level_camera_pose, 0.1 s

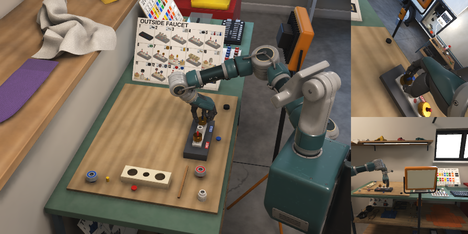R 109 1063 1390, 1 100 1, 97 -2 26, 27, tips 14 23 124, 24 66 125, 6 64 125, -10 41 57, -21 41 51. Base. Camera 1152, 0 60 80, 100 0 0
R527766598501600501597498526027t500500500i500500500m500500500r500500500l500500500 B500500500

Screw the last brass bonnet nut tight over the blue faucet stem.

R527766598501600501597499475012t504525492i498487496m499488495r499501499l501500500
